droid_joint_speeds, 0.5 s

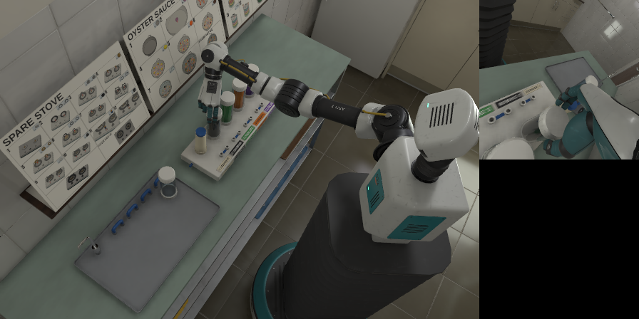R joints 57 33 39 54 -110 -101, 511 -448 188, 1 0 -100, 9 100 0, 63, tips 15 8 124, 23 86 126, 6 86 125, -10 40 66, -22 39 59. Torso joints 452. Base. Camera 491 520 1485, -5 -51 -86, -100 -2 8

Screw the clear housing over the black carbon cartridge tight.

[-0.01, 0.00, 0.02, 0.01, 0.00, 0.01, 0.56, 0.000, 0.026, 0.000, 0.000, -0.024, 0.000, 0.000, -0.024, 0.000, 0.000, 0.000, 0.000, 0.000, 0.000, 0.000, 0.000, 0.000, 0.000, 0.000]
